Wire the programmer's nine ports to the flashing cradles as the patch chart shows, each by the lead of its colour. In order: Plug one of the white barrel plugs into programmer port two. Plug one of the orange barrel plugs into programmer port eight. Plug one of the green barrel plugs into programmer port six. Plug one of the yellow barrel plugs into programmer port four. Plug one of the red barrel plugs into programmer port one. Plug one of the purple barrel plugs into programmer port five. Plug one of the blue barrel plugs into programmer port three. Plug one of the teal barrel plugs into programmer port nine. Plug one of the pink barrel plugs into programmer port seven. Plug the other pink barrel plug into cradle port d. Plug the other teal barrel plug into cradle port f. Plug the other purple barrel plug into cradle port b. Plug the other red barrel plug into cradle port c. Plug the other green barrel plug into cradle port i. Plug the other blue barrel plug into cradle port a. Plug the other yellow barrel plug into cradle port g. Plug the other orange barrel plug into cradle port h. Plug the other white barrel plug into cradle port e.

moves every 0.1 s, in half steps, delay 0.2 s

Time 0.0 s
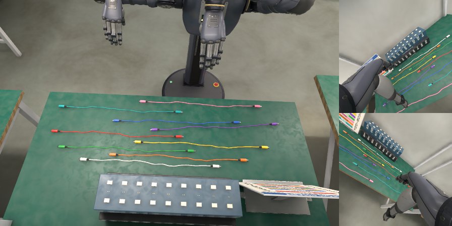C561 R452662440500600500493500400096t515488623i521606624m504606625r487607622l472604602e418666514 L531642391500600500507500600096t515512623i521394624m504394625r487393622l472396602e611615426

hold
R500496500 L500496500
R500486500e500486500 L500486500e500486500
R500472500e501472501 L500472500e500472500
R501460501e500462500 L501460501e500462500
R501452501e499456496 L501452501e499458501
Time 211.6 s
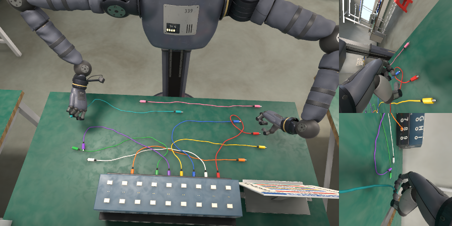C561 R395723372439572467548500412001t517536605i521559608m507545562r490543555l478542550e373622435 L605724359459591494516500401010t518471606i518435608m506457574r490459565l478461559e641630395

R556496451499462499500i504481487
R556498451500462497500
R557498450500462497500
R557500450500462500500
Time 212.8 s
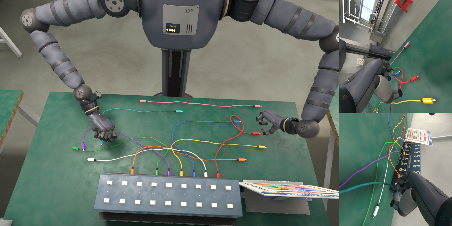C561 R433724340482573434596500474002t517535606i519559608m507545562r490543555l478542550e376642429 L605724359459591494516500401010t518471606i518435608m506457574r490459565l478461559e641630395

R551506456500478500500t503517490i503484490
R554510453500478500500t503514491i503486491
R549508458500484500500t502512493i502489493
R535506468t502509495i502492495
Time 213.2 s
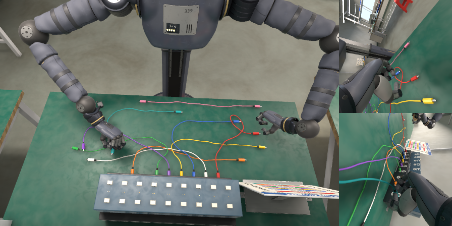C561 R445725330495573432600499491002t517535606i518559608m507545562r490543555l478542550e379643414 L605724359459591494516500401010t518471606i518435608m506457574r490459565l478461559e641630395

R521504484t501509495
R509500495
hold
hold
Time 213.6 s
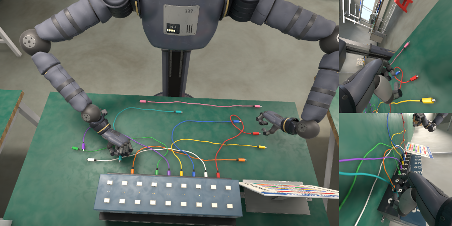C561 R452726325498573431600499496002t518535606i519559607m507545562r490543555l478542550e383643403 L605724359459591494516500401010t518471606i518435608m506457574r490459565l478461559e641630395

R499512496
R496524490501500501500
R496534484
R497536479
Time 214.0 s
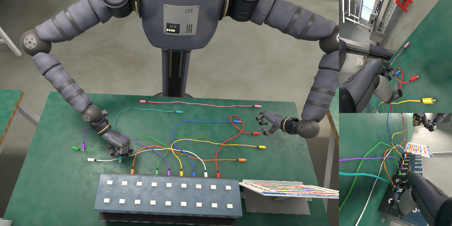C561 R452728324498573432600499496002t518535606i519559607m507545562r490543555l478542550e384644403 L605724359459591494516500401010t518471606i518435608m506457574r490459565l478461559e641630395

R498530480
R497518481
R498510483
R498506483
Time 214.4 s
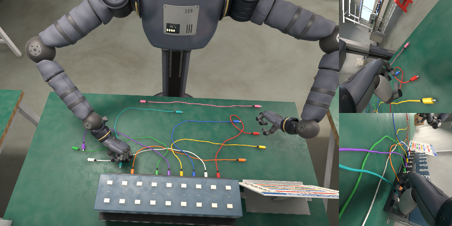C561 R451734320498573432600499496002t518535606i519559607m507545562r490543555l478542550e387648399 L605724359459591494516500401010t518471606i518435608m506457574r490459565l478461559e641630395

R499502484
R499500487
R499500487
R499500490
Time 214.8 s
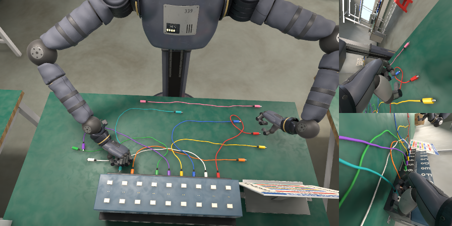C561 R451736316497573432600500496002t518535606i519559607m507545562r490543555l478542550e389648396 L605724359459591494516500401010t518471606i518435608m506457574r490459565l478461559e641630395

R499498490
R500498492
R499498493
R497500494t501511495i501490496
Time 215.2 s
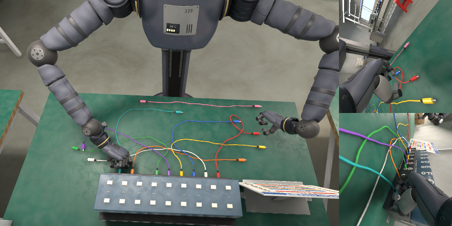C561 R451735314497573432600500496002t518535606i519559607m507545562r490543555l478542550e390648394 L605724359459591494516500401010t518471606i518435608m506457574r490459565l478461559e641630395

R498498491
Rt501513493i502488494
Rt501515492i503486492
R497500494t501517490i503484490
